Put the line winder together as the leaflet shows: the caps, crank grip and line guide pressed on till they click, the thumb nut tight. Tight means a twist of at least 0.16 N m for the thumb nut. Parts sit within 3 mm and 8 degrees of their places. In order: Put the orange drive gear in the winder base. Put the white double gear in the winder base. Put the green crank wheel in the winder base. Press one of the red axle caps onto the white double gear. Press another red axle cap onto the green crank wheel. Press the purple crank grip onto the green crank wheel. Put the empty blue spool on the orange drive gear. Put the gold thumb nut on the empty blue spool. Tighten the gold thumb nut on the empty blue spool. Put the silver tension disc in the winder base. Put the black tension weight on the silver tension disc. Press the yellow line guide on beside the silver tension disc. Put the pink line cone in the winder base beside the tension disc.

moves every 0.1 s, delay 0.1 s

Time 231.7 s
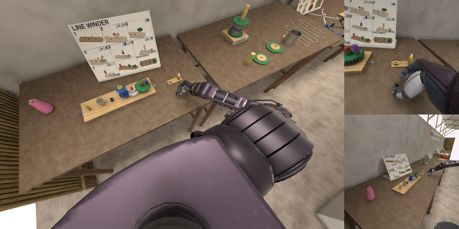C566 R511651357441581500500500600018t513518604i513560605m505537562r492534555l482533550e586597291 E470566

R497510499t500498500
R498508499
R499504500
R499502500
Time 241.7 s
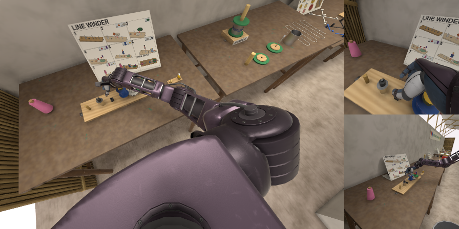C566 R417630344452584473451500587019t513517604i513561605m505536562r492534555l482533550e512601313 E470566

R553483522504501493500
R553486522504501493500
R553490522504500492500e541488514
R554492523504500491500e541485513
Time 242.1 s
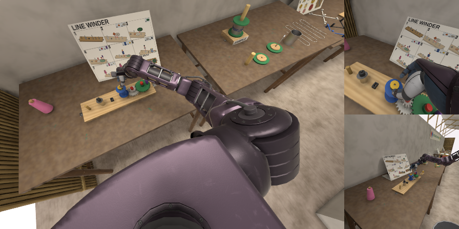C566 R440625354461590479452500588019t513517604i513561605m505536562r492534555l482533550e531598320 E470566

R554494523505501491500e540485510
R554496523505501491500
R553498523505501491500
R554500523505500490500
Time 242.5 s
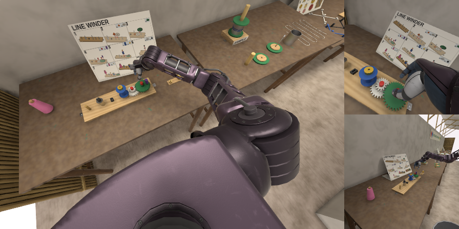C566 R459623363470594484453500588019t513517604i513561605m505536562r492534555l482533550e543594322 E470566

R553502522504500490500
R554504522505501490500
R553505522505501491500
R553507522505501491500
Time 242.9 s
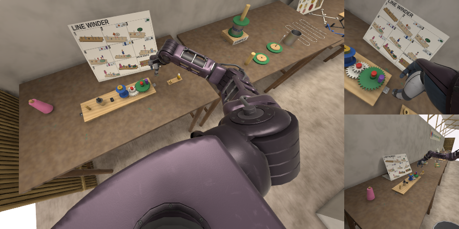C566 R480625372482598491453500589019t513517604i513561605m505536562r492534555l482533550e556589323 E470566

R551509522504501491500
R550511521504501492500
R546511520504500493500
R541511517503500494500
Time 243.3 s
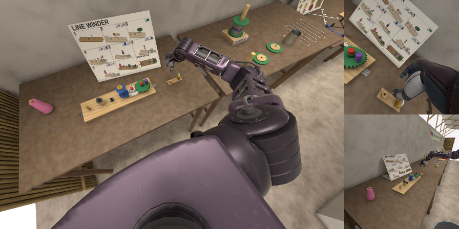C566 R500628381493600496454500589019t513517604i513561605m505536562r492534555l482533550e566585321 E470566

R534510515502501495500
R529509512502501496500
R520510508
R510512503501500498500
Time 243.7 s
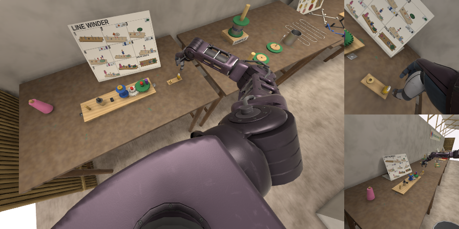C566 R513632386499600499455500589019t513517604i513561605m505536562r492534555l482533550e572582319 E470566

R502510500
R499506499
hold
hold
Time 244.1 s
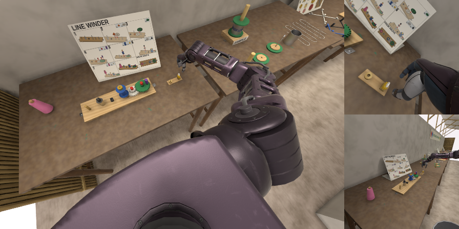C566 R515636387500600499455500589019t513517604i513561605m505536562r492534555l482533550e572583318 E470566

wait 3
R499498499
hold
hold
R499499499
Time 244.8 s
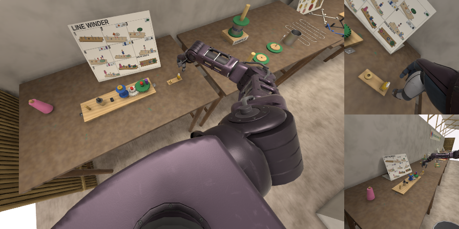C566 R515636387500600500455500589019t513517604i513561605m505536562r492534555l482533550e572583319 E470566

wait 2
R496507498501499500500t500501500
R494514497501498500500t500506499i500495499m500500499r500500499l500500499e496504500
R493520497500497500500t500501500i500501500m500501500r500500501l500500501
R494519497500497500500t500504500i500496500r499500500l500501500
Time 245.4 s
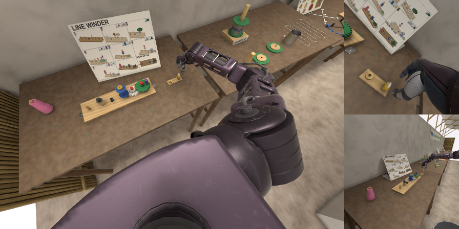C566 R513639387500600500453500588015t513520604i513559605m505536562r492534555l482533549e570585319 E470566

R496519498t500498501i500502501m500500501r500500501l500500501
R499517498501499500500
R499514499
R500512499t500499500
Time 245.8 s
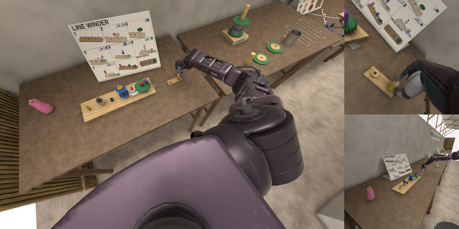C566 R512646386500600500451500587016t513519605i513560605m505537563r492534556l482533550e569587318 E470566

R499509499
R499507499
hold
R500501499
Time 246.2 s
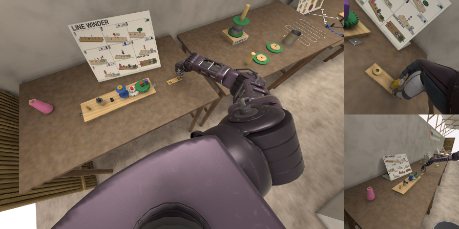C566 R512650386500600501451499587018t513518605i513561606m505536563r492534556l482533550e567589318 E470566

hold
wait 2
Rt500506500i500494500
hold
Rt500506500i500494500
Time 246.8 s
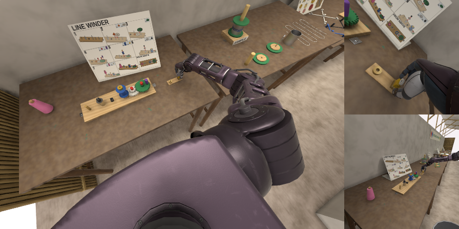C566 R512650386500600501451499587016t513519605i513560606m505536563r492534556l482533550e567589318 E470566

Rt500505500i500494500
Rt500505500i500494500
Rt500503500i500493500
Rt500505498i500495498m500500499r500500499l500500499
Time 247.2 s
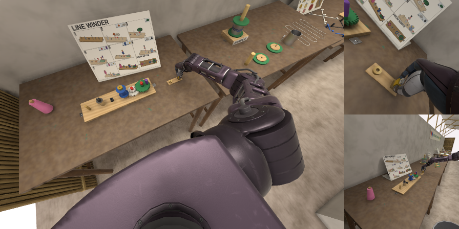C566 R512650386500600501451499587007t513525605i513553606m505536563r492534556l482533550e567589318 E470566

Rt501510497i502491497m500500497r500500498l500500498
Rt501511496i502491496r500500497l501500498
Rt501512497i502490497m500500497l501500498
Rt501511497m500500497r500500498l501501498
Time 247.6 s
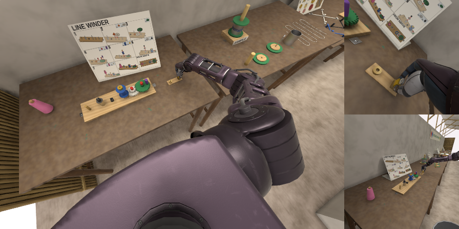C566 R512650386500600501451499587006t513526605i513552606m505537560r492534554l482533549e567589317 E470566

Rr500500498
Rm500500497r500500498l500500498
hold
R499497499m500500497r500500498l500500498
R499492499
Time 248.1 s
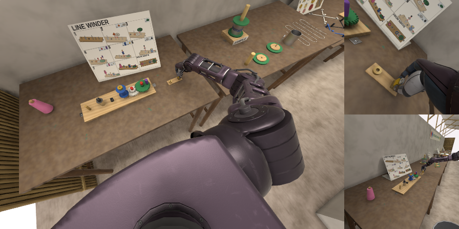C566 R512650386500600501451499587005t513526605i514552606m506537556r492534551l482533546e567589318 E470566

R498485500
R496480500m500501498r500501498l500501498
R491477503
R483475506
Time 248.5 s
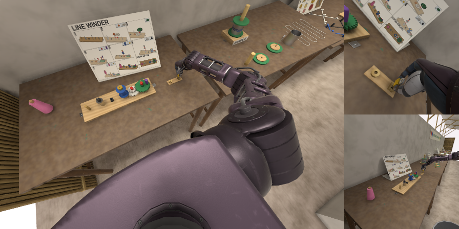C566 R512646387500600501451499587006t513526605i514552606m506537554r492534549l482534545e568587318 E470566

R477476508
R474477508r499501499l500501499
R477481505500501500500
R480485501
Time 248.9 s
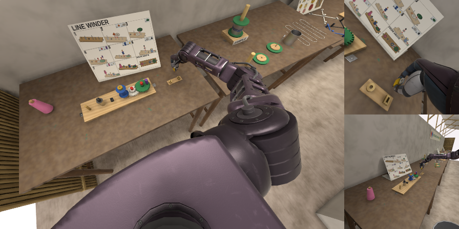C566 R504637389500600501451499587006t513526605i514552606m506538553r492535548l482535543e563586322 E470566

R486490498
R492495498
hold
hold
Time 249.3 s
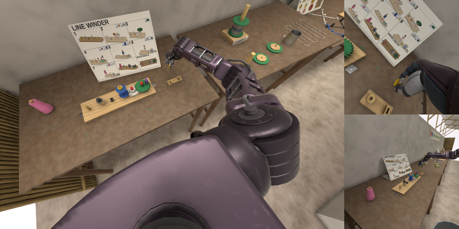C566 R499633390500600500452499588006t513526605i514552606m506538553r491535547l482535542e560586324 E470566

R500499499
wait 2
B501503500
B503510500
B506520500
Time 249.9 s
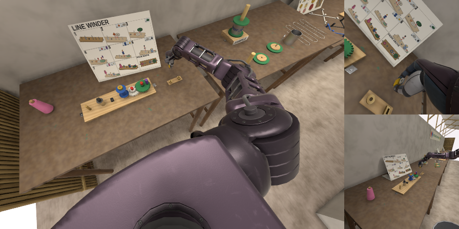C566 R498633390500600501452499588006t513526605i514552606m506538553r491535547l482535542e559586324 E470566

B510531500
B513542500
B516550500
B518557500
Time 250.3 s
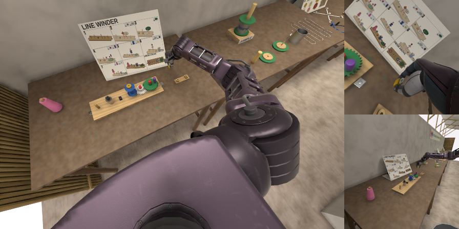C566 R498633390500600501452499588006t513526605i514552606m506538553r491535547l482535542e561586324 E470566

B520561500
B521565500
B521566500
B520565500
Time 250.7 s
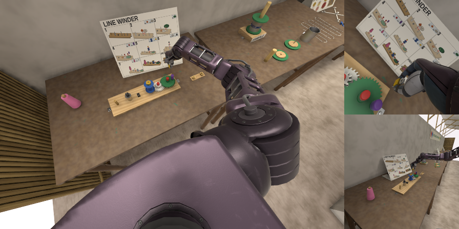C566 R499633390500600501452499588006t513526605i514552606m506538553r491535547l482535542e560586323 E470566

B520563500
Rt502510497r500501499 B519557500
B517551500
B513542500
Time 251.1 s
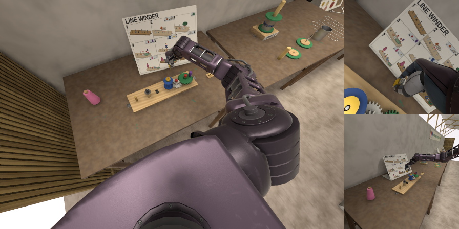C566 R499633390500600501452499588006t513526604i514552606m506538553r491536547l482535542e560586324 E470566

B510532500
B507522500
B504511500
hold
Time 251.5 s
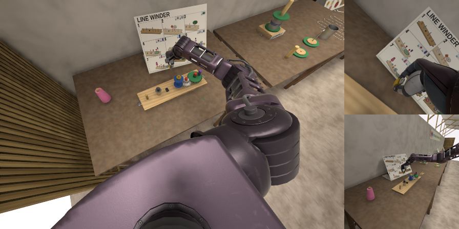C566 R499632390500600501452499588006t513526604i514552606m506538553r491536547l482535542e561586324 E470566

hold
hold
hold
hold
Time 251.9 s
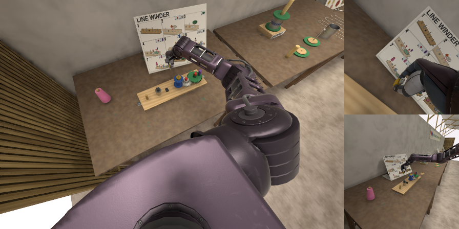C566 R499633390500600500452499588006t513526604i514552606m506538553r491536547l482535542e559586323 E470566

hold
hold
R493496494
R484494487
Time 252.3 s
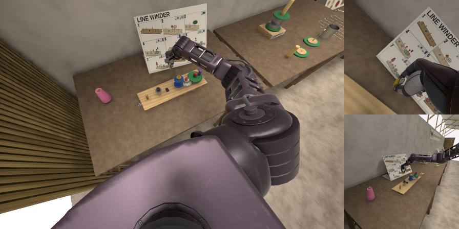C566 R499633390500600501452499588006t513526604i514552606m506538553r491536547l482535542e559586324 E470566

R477495475500501500500
R477500466
R484506458500501500500
R494511457500501500500
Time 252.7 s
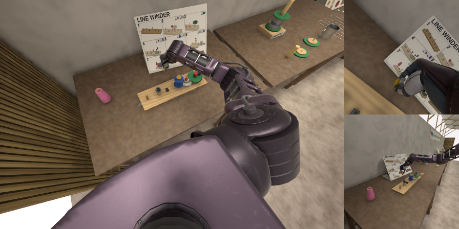C566 R491632380500600501453499588006t513526604i514552606m506538553r491536547l482535542e559588323 E470566

R503515460
R508516465
R510515472
R509513478
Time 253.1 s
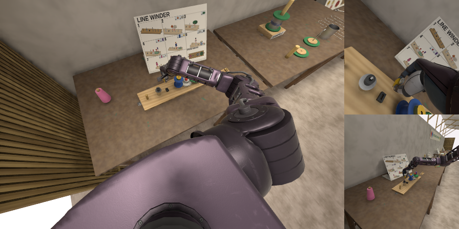C566 R492637366500600501454499589006t513527604i514552606m506538553r491536547l482535542e564592317 E470566

R506512485500501500500
R503511491
R500507496
hold
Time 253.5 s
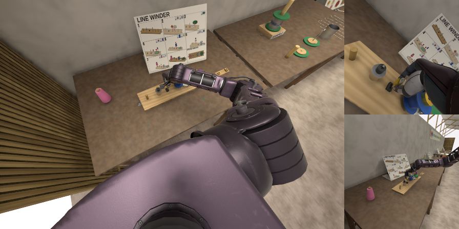C566 R494642361499600501455499589006t513527604i514552606m506538553r491536547l482535542e568594314 E470566

R499500499
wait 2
R500500499501500500500
R500502499503501500500
R499504499504501500500
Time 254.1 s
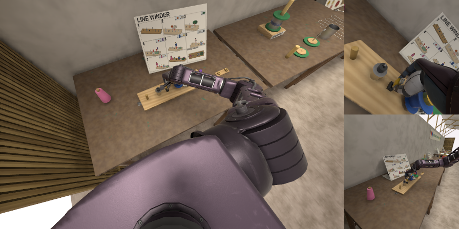C566 R494642361500600502455498589006t513527604i514552606m506538553r491536547l482535542e568594313 E470566

R499505499
R499506499
R500506499
R500506499
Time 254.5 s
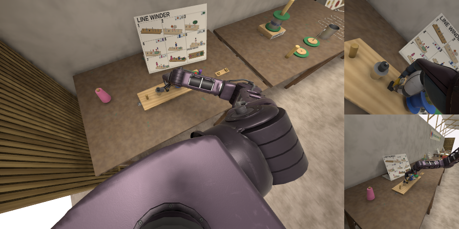C566 R494644361499600505455496589006t513527604i514552606m506538553r491536547l482535542e568595312 E470566

R500506500i501488496
R499507499
R499506499
hold
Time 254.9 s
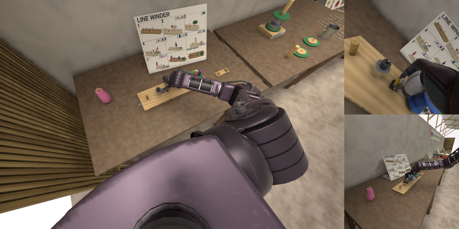C566 R494647361499600505455496589006t514527604i513552606m506538553r491536547l482535542e567596312 E470566

hold
Rt500509498
hold
R500500499t501516495i503482494m500500501r500500501l500499501
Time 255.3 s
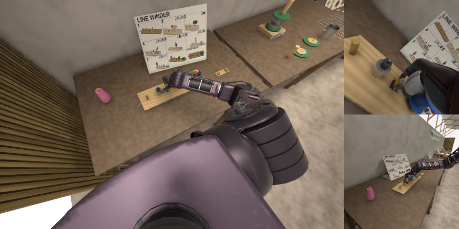C566 R494647361499600505455496589006t513526605i513552606m506538553r491536547l482535542e567596311 E470566

R500503499t503528487i506472486
R500506499t505537480i508465478
R500508499i508465478
R500509499m500500499l500501500
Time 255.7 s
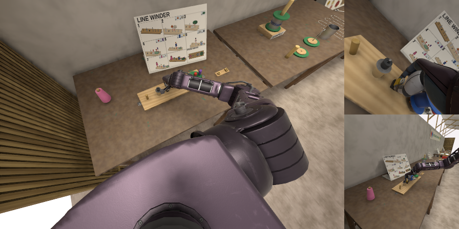C566 R494648361499600505455495589004t513528604i513551605m506538554r491536548l481534543e567597312 E470566

R500509499
R500510499i508464478r500500499
hold
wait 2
R500510499
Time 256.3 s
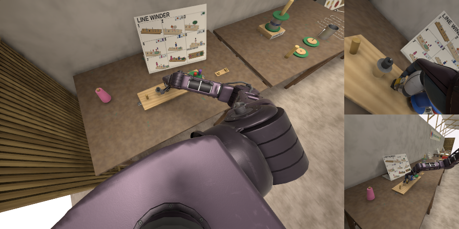C566 R494648362499600506455494589004t513529604i513552606m506538553r491536547l481535543e567597312 E470566

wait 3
R499500501
R500500500
R500498500
R500496499
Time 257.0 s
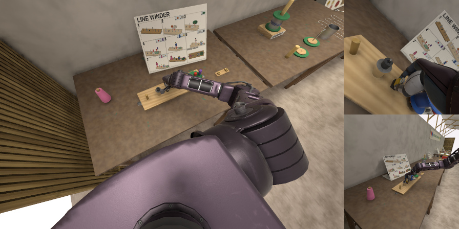C566 R494648361499600505455496589004t513528604i513552606m506538553r491536547l481535543e567597311 E470566

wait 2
Rt503528487i506471486
R499498499t501510497i502489497
Rt500499500i500501500
R500499499t500497500i500503500
Rt500496499i499505499
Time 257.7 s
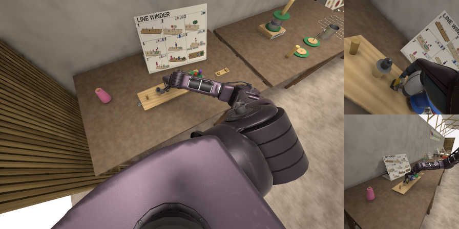C566 R494648361499600505455496589006t513527605i513553606m506538553r491536547l481535543e567597311 E470566

Rt500490499i500509499m500499504r500499504l501499503
Rt500492500i500507500m500500505r500499503l500499503
Rt500495500i500503500m500500505r500498506l500499503
Rt500499501m500500505r500500503
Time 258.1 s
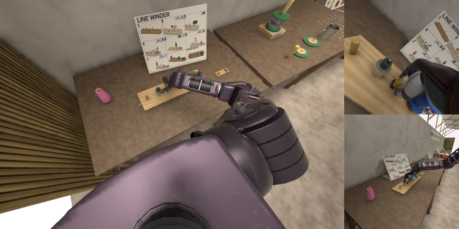C566 R494647361499600505455496589018t513519604i513561605m506537556r492535550l482534545e567597311 E470566

Rm500500504r500500503l501498503
R500501499m500500504r500500502
hold
Rr500500502l500500502
